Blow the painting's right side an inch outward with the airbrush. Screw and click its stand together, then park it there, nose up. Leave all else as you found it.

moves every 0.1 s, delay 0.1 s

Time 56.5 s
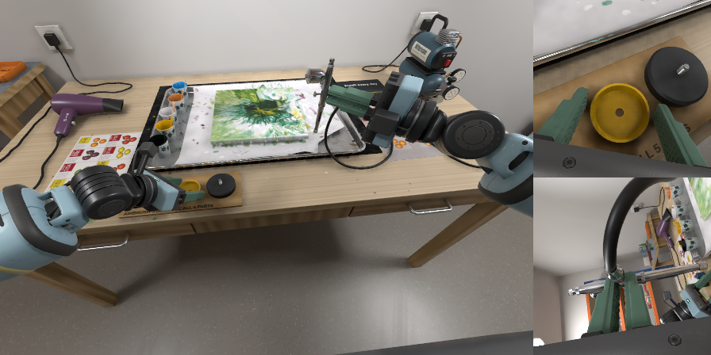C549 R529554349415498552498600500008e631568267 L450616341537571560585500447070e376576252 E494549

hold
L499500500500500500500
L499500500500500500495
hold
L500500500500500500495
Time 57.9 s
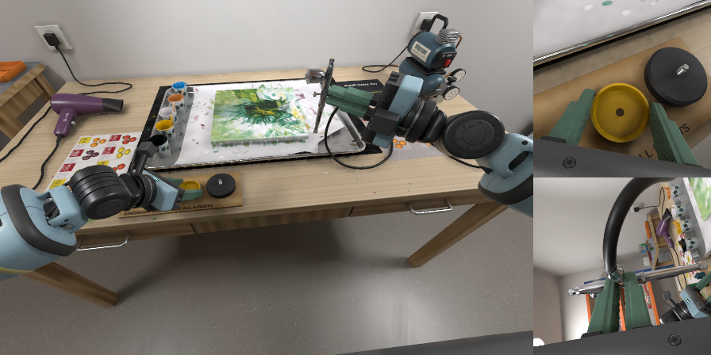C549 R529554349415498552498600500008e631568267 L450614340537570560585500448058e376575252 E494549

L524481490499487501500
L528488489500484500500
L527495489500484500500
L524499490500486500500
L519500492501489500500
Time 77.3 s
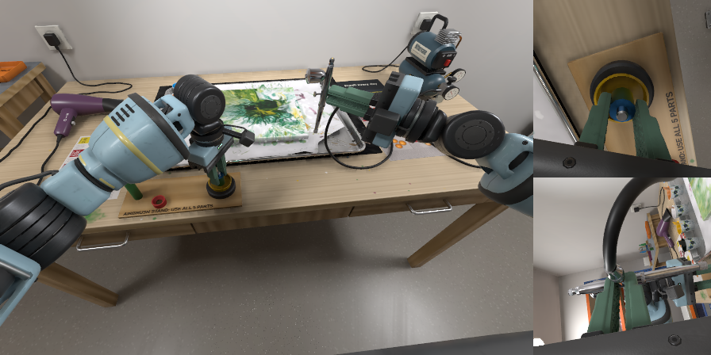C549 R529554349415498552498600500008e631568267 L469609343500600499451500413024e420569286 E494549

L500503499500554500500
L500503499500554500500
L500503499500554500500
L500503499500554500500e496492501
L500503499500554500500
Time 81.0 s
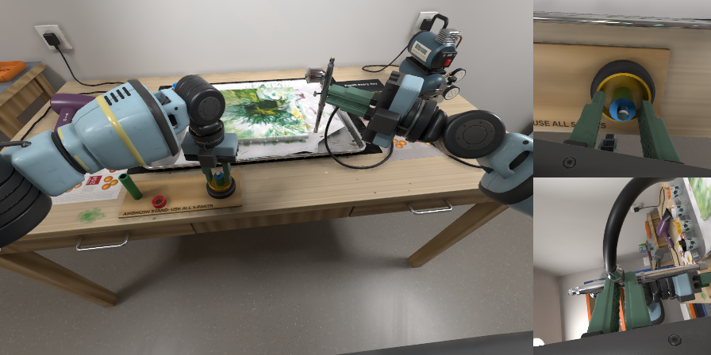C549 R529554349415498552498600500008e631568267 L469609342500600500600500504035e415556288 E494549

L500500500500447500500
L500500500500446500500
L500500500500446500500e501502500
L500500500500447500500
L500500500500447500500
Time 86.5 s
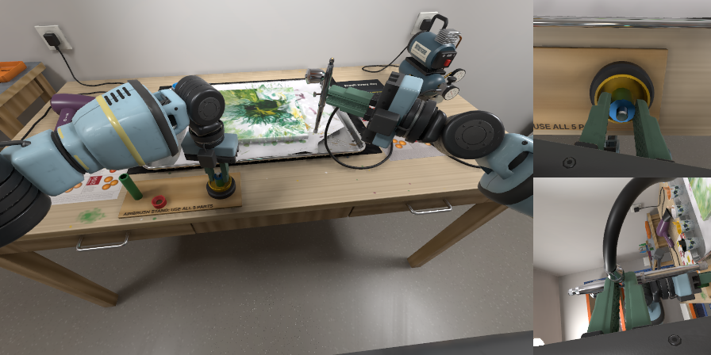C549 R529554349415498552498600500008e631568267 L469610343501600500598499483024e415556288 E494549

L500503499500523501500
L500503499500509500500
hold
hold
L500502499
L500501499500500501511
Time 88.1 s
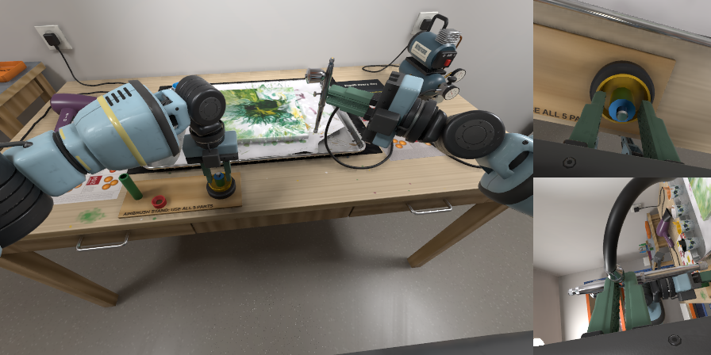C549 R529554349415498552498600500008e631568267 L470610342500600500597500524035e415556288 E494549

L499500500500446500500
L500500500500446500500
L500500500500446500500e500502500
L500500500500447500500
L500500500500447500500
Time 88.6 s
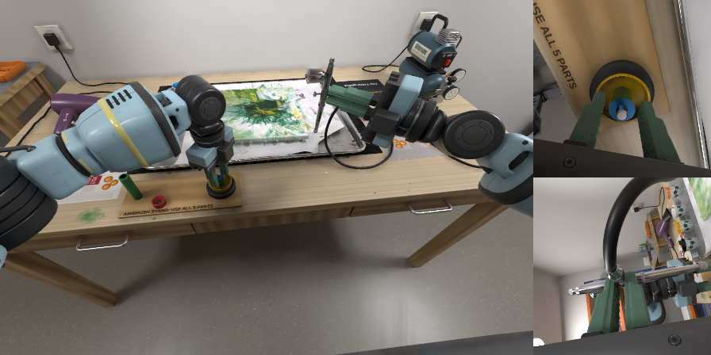C549 R529554349415498552498600500008e631568267 L470609342500600500532500595035e416558287 E494549

L500500500500446500500
L500500500500446500500e502503500
L500500500500446500500
L500500500500446500500
L500501500500447500500
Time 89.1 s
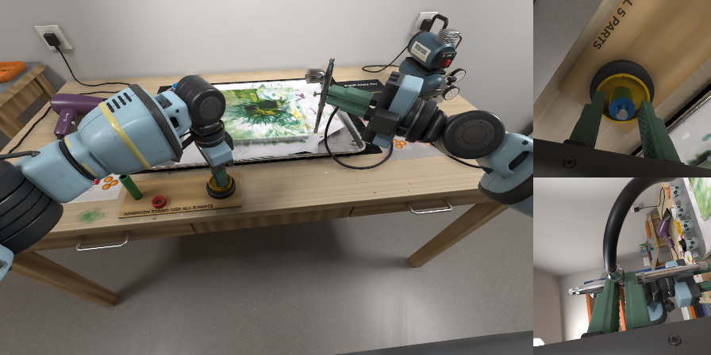C549 R529554349415498552498600500008e631568267 L470610343500600500437500577035e416560287 E494549

L500500500500447500500e502504500
L500500500500446500500
L500500500500446500500
L500500500500446500500
L500500500500446500500e502505499
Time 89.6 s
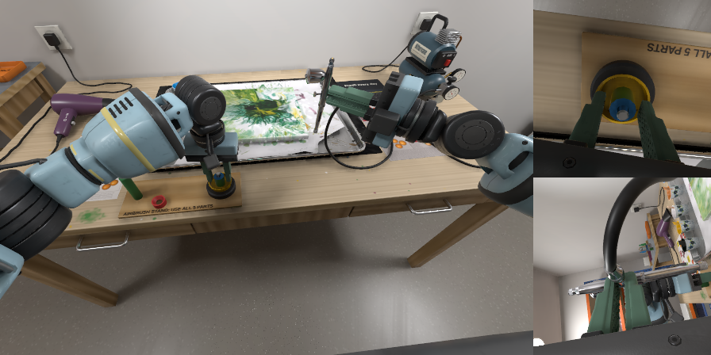C549 R529554349415498552498600500008e631568267 L470610343500600500401500488035e417564287 E494549

L500500500500447500500
L500500499500447500500
L500500499500447500500
L500500500500453500500e502505499
L500500500500462500465
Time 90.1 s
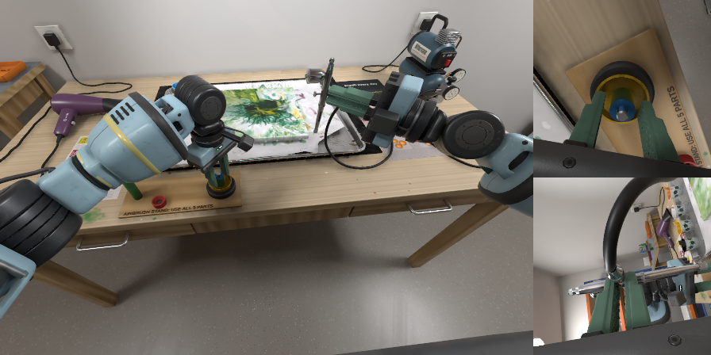C549 R529554349415498552498600500008e631568267 L470609342500600500455500411035e419568286 E494549

L500500500500478500500
hold
L500500500500499500500
L500501500500502500500
L500504500500515500500
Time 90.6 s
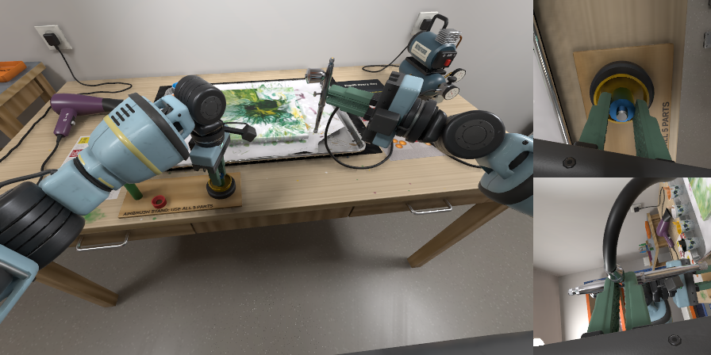C549 R529554349415498552498600500008e631568267 L470609342500600500481500402024e419569286 E494549

L500506500500531500500
L500507500500544500500
L500507500500551500500
L500507500500554500500e495493501
L500507500500554500500e495493501
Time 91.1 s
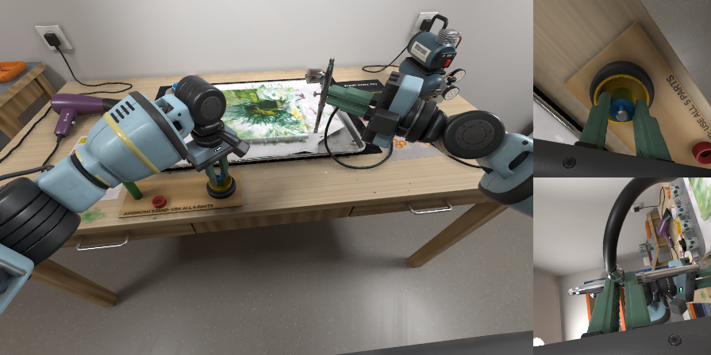C549 R529554349415498552498600500008e631568268 L470610343500600500423500437024e419567286 E494549

L500507500500554500500e496495500
L500507500500555500500e497496500
L500507500500555500500e497496500
L501507500500555500500e498497500
L501507500500555500500e498497500
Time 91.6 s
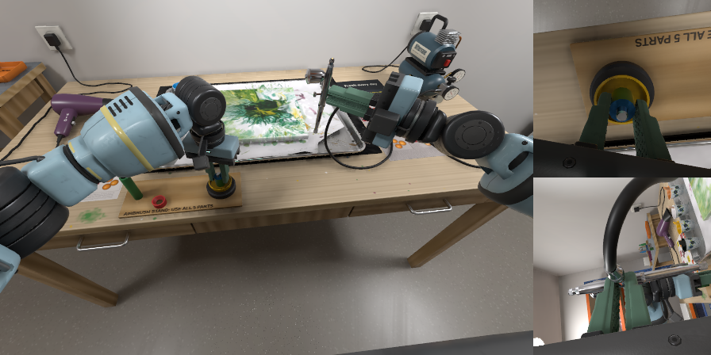C549 R529554349415498552498600500008e631568268 L469610343500600500405500531024e417563287 E494549

L501507500500555500500e498497500
L500507500500554500500e499498501
L500507500500554500500e499498501
L501507500500555500500e498497500
L501507500500555500500
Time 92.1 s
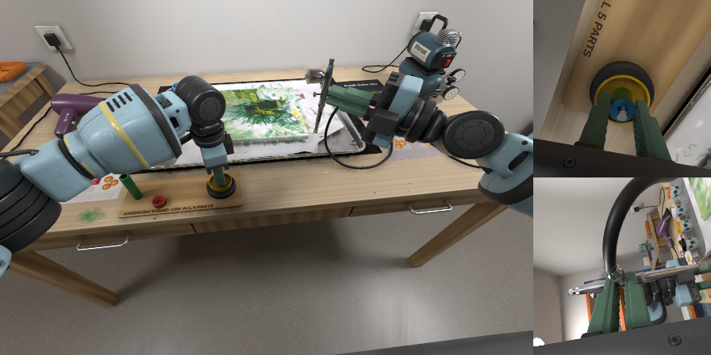C549 R529554349415498552498600500008e631568268 L469610343500600500475500597024e416560287 E494549

L501507500500555500500
L501507500500555500500
L500507500500555500500
L500507500500555500500e500498501
L500507500500554500500e500496501
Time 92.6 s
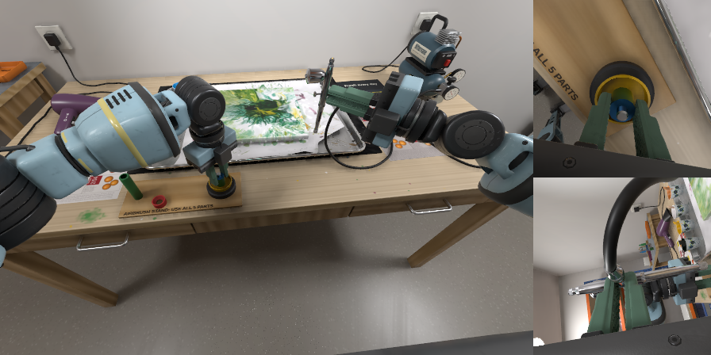C549 R529554349415498552498600500008e631568268 L470610343500600500569499573024e415558288 E494549

L500508500500554500500e500497501
L500508500500555500500
L500507500500555500500
L500506500500549500500
L500506500500541500500
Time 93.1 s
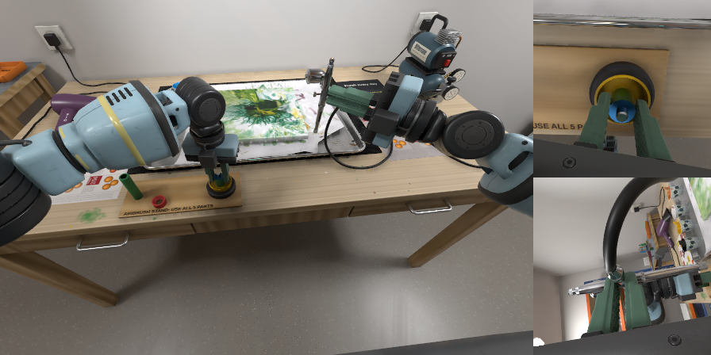C549 R529554349415498552498600500008e631568268 L469610343500600500599500484025e415555288 E494549

L500506499500525500500
hold
hold
L500503499499501500500
L500500500499500500510
L500500500499500500507
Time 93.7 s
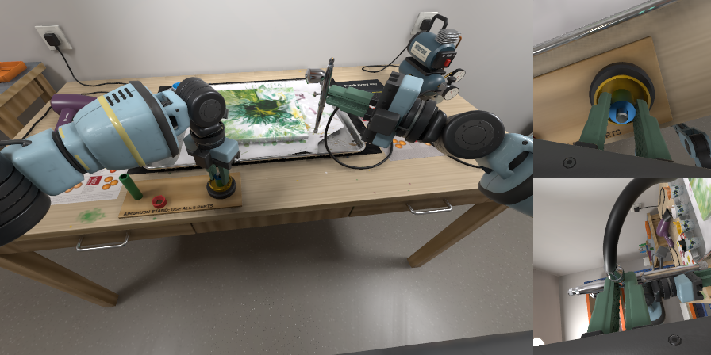C549 R529554349415498552498600500008e631568267 L470610343500600501591500458025e415555288 E494549

hold
hold
L500498499500500500505
L500486500
L497473500501499501506e496483501
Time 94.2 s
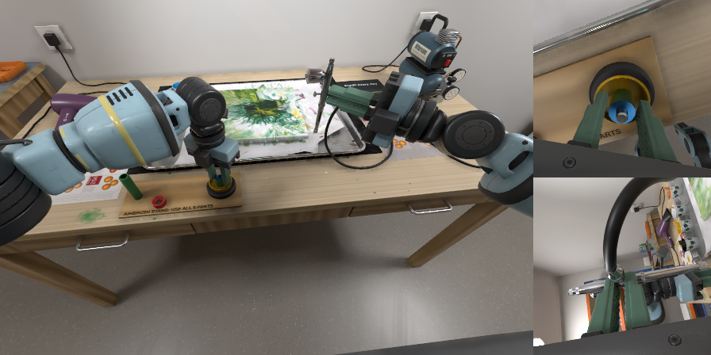C549 R529554349415498552498600500008e631568267 L470610343501600500591499458032e415555288 E494549

L487470498506496501500
L474474495511491501507
L461481493516486501500
L454487492519484501503
L451492491521483500500
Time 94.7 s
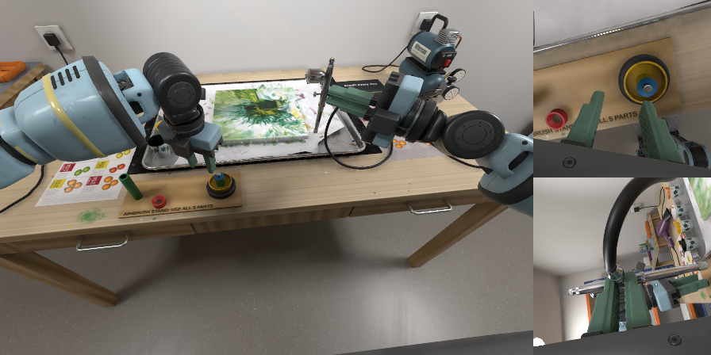C549 R529554349415498552498600500008e631568267 L459597341497599515595507470039e402548283 E494549

L450494490522483499500
L450496490522484497500
L450498491522484496500e458504456
L454501491521486496500
L460503492519488495500
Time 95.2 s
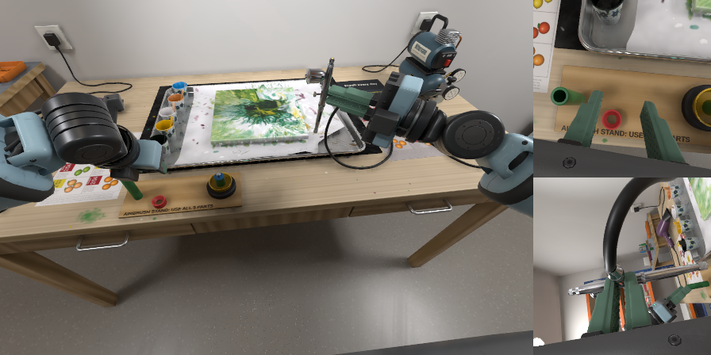C549 R529554349415498552498600500008e631568267 L432594336489585552599509505042e376550262 E494549

L469504493515491496500
L478504495510494497500
L489503497505497499500
L496501499
L500500500500500500500
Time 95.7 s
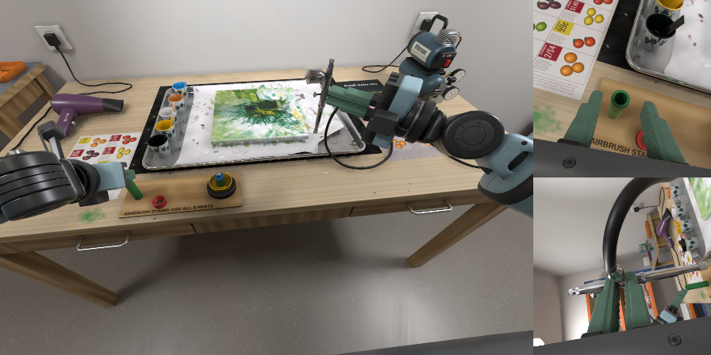C549 R529554349415498552498600500008e631568267 L417595332485571569598500521042e366553246 E494549

hold
L500501502
L498509508
L498518513
L498522511
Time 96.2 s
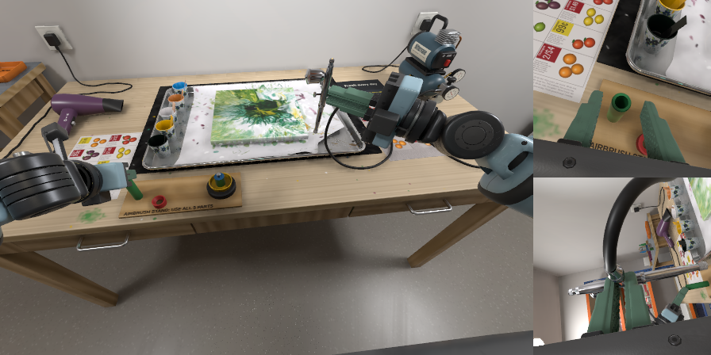C549 R529554349415498552498600500008e631568267 L417598334485571569598500521042e366554246 E494549

L499521507
L499518503
L500515501
L500508500
hold
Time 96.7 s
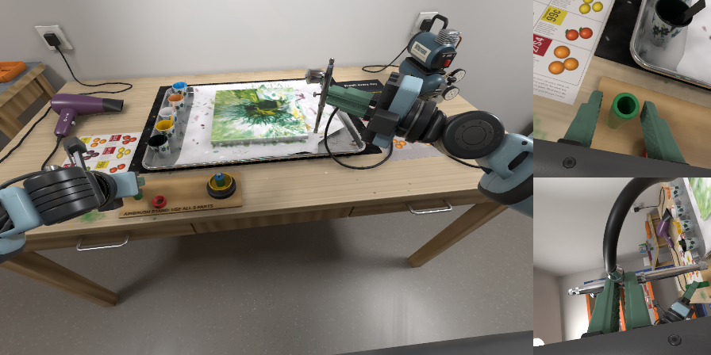C549 R529554349415498552498600500008e631568267 L416608337485571569598500521042e368558248 E494549

hold
L500500500500500500460
L500500500500500500460
L500500500500500500462
hold
hold
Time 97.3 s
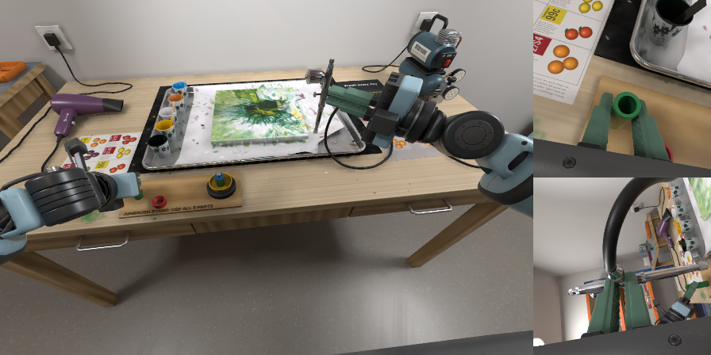C549 R529554349415498552498600500008e631568267 L416608337485571569598500521021e368559248 E494549

hold
L500489500
L504479499500501500500
L520478498500505500500
L537483497499509500500e508494516
L548487496499511500500e513496522
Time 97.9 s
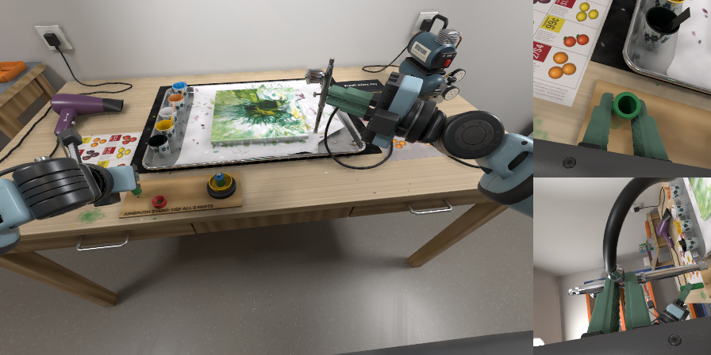C549 R529554349415498552498600500008e631568267 L420601337487571569598500518021e368557249 E494549

L552490495500512500500e516499524
L552491495500512500500
L552491495500513500500
L553490495500513499500
L551491495500512499500
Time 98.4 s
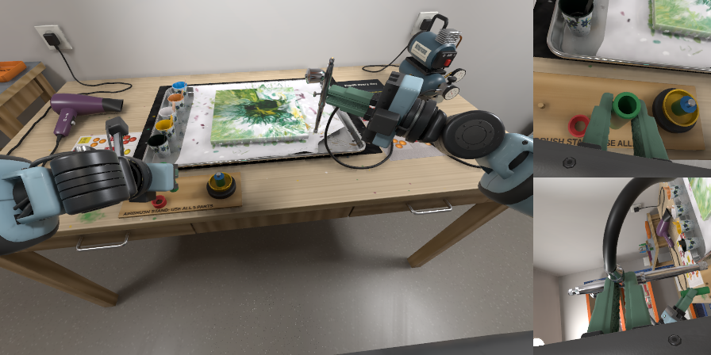C549 R529554349415498552498600500008e631568267 L447595335503571570600500496021e377556262 E494549

L543492495501510500500
L533494496501508500500
L519496498
hold
hold
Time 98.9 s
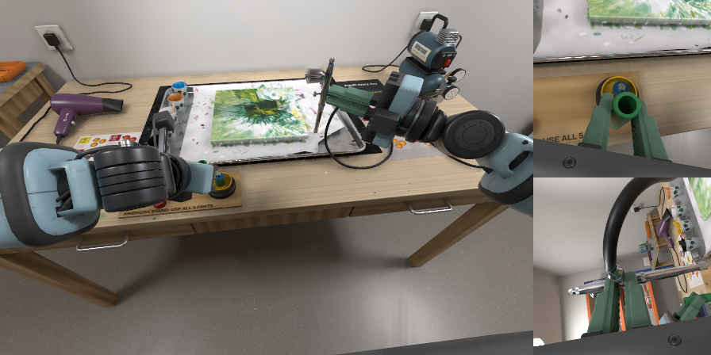C549 R529554349415498552498600500008e631568267 L467591333514571569598500480021e386556271 E494549

hold
hold
hold
L502501512
L505502525
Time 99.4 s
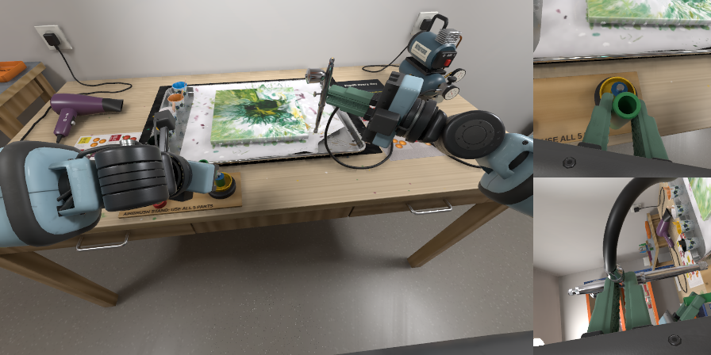C549 R529554349415498552498600500008e631568267 L468591333514571569598500480021e386556272 E494549

L506502530
L506502526
L504503515
L501503505
L500504500
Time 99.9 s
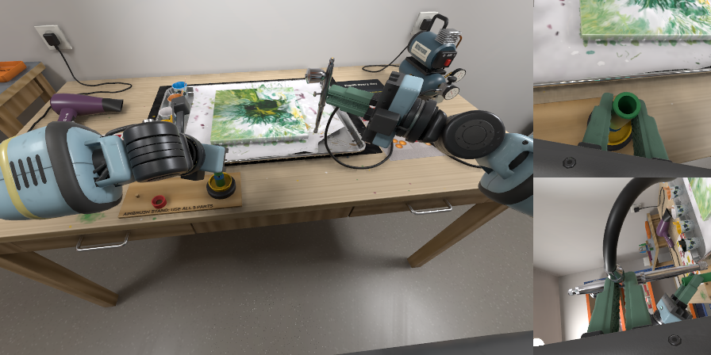C549 R529554349415498552498600500008e631568267 L470593345514571569598500480021e392556276 E494549

L499504500
L500506500
L500506500
L500507500
L500504500
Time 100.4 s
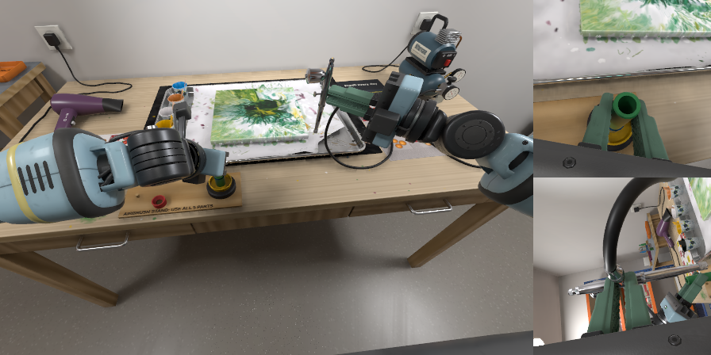C549 R529554349415498552498600500008e631568267 L470595345514571569598500480021e392558276 E494549

hold
hold
L500503500
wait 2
L500505501
L500508502
L501510503
L501513503
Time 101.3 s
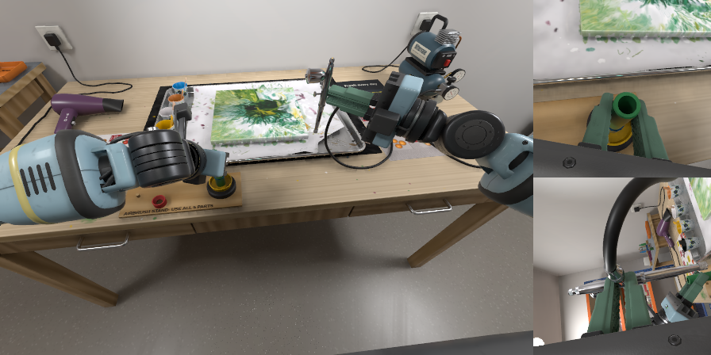C549 R529554349415498552498600500008e631568268 L470596346514570570598500480021e392558276 E494549

L501514504
L500514504
hold
hold
L500510502
L500506501
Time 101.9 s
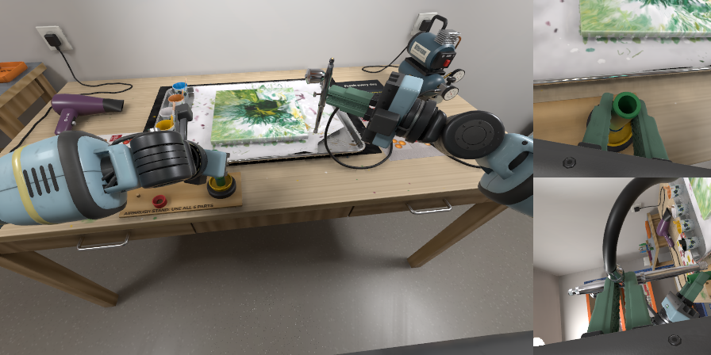C549 R529554349415498552498600500008e631568268 L470596346514570570598500480021e392559276 E494549

L500502500e499496500
L499498499
L500497499
hold
hold
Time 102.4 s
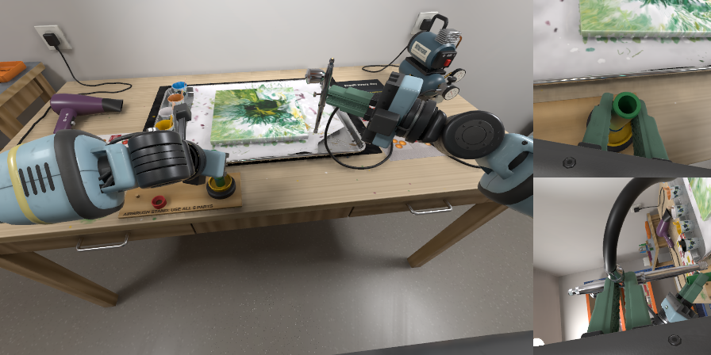C549 R529554349415498552498600500008e631568267 L470596345514571569598500480021e392557275 E494549

L500498499500501500521
hold
L499499500500500500500
L500500500
hold
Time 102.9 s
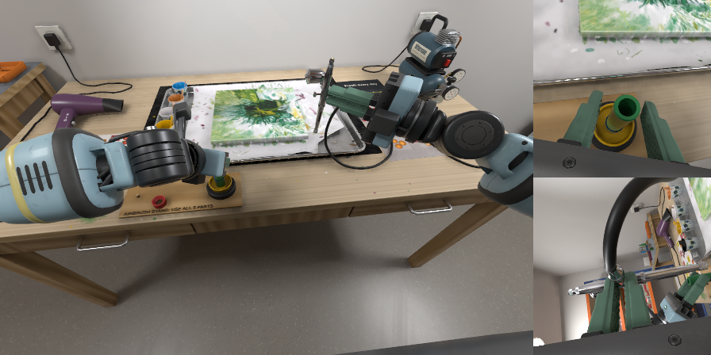C549 R529554349415498552498600500008e631568267 L470595345515571569598500479042e391557276 E494549

L498498490
L494496477
L485499467500498500500
L476506463500494500504
L465514470499491500500
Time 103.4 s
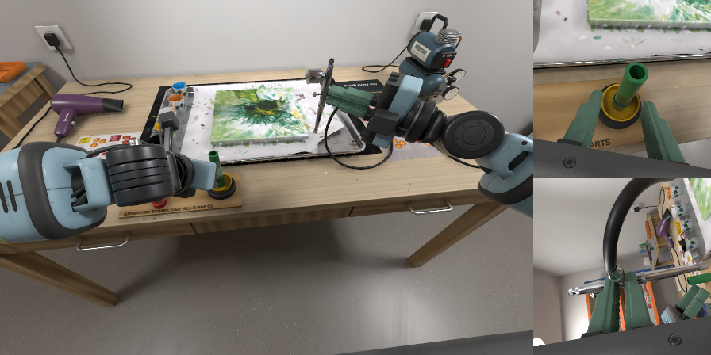C549 R529554349415498552498600500008e631568267 L465595335513570570598500482042e387557272 E494549

L455518482499490500500
L450520491499489500500
L449520494500489500500
L454518496500490500500
L462515497500492500500
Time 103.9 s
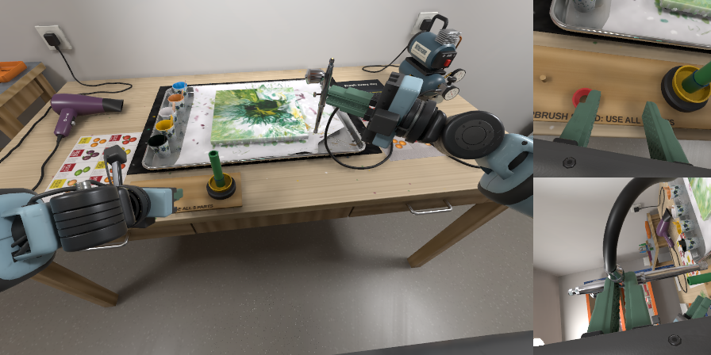C549 R529554349415498552498600500008e631568267 L441604326500571571600500501046e373560256 E494549

L477509499500495500500
L491504499
hold
hold
L500509510
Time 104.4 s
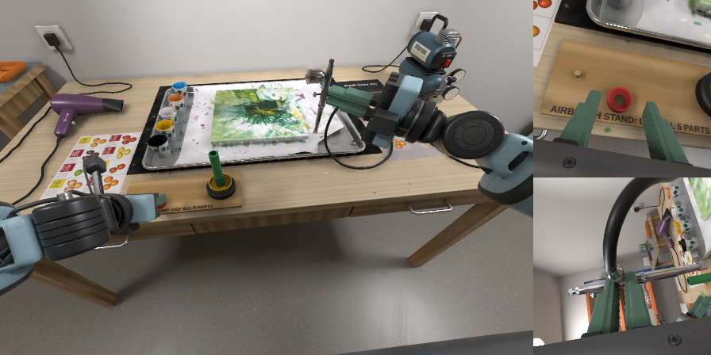C549 R529554349415498552498600500008e631568267 L433608326495571570600499507046e369560249 E494549

L500518518e507505510
L500521514
L500518506
L500511501
hold
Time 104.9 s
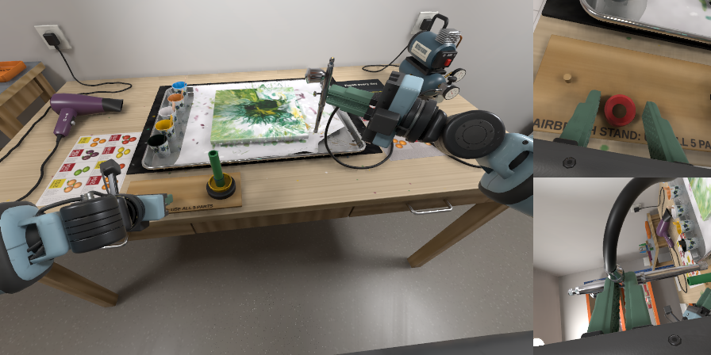C549 R529554349415498552498600500008e631568267 L433616331495571570600499507046e371563251 E494549

hold
L500500500500500501460
L500500500500500501460
L500500500500500500461
hold
hold
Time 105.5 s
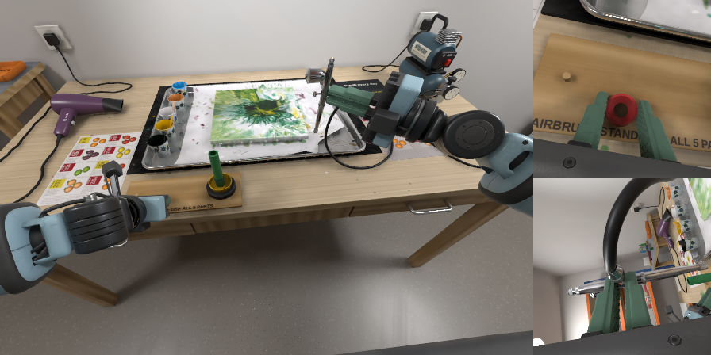C549 R529554349415498552498600500008e631568267 L433616331495571570600500507031e371563252 E494549

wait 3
L504486500500501500500
L510471501500502500500
L520462503500504500500
L531461504500507500500
L539463505500509500500
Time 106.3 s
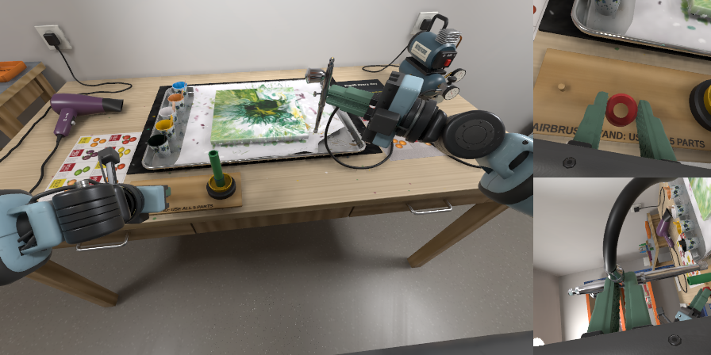C549 R529554349415498552498600500008e631568267 L437606332497571571600500504031e372560254 E494549

L543466506500510500500
L545468506500510500500e523484529
L544470506500510500500
L539475505500509500500
L531481503500507500500
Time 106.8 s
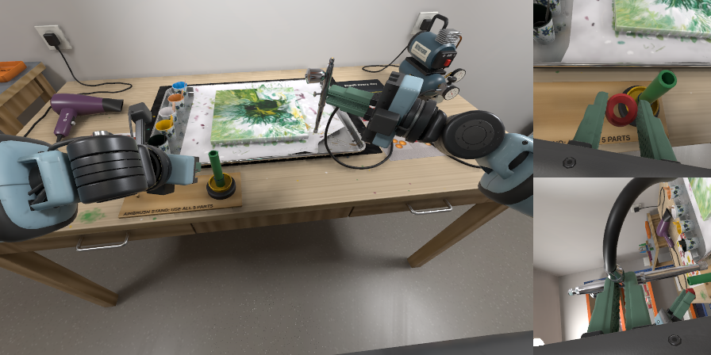C549 R529554349415498552498600500008e631568267 L460588335510571570599500486031e382552269 E494549

L517489502
L505496501
hold
hold
hold
